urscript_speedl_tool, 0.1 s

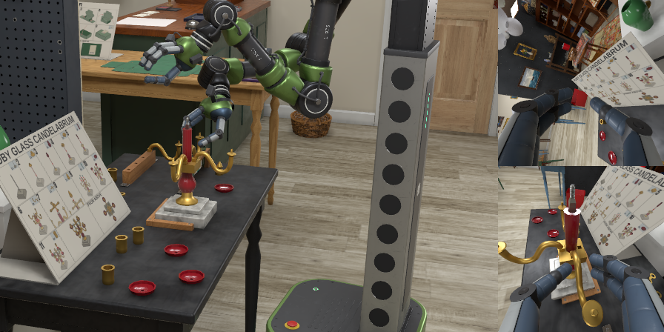R -122 556 1866, -44 56 -70, -89 -18 41, 25, tips 0 -21 146, 12 20 147, -12 21 147. L -232 365 1791, -77 31 -56, 6 91 41, 25, tips 0 22 146, 12 -20 146, -12 -20 147. Base. Camera 1491, 1 32 95, 100 -3 0

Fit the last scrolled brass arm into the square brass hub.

speedl(in_tool([-0.039, 0.073, -0.184, -0.10, -0.13, 0.17]), a=5) # right
rq_move(204) # right
set_thumb([0.000, 0.000, 0.000]) # right
set_index([0.000, 0.000, 0.000]) # right
set_middle([0.000, 0.000, 0.000]) # right
speedl(in_tool([0.015, 0.026, -0.005, -0.02, -0.02, -0.07]), a=5) # left
rq_move(204) # left
set_thumb([0.000, 0.000, 0.000]) # left
set_index([0.000, 0.000, 0.000]) # left
set_middle([0.000, 0.000, 0.000]) # left
set_base([0.000, 0.000, 0.00])
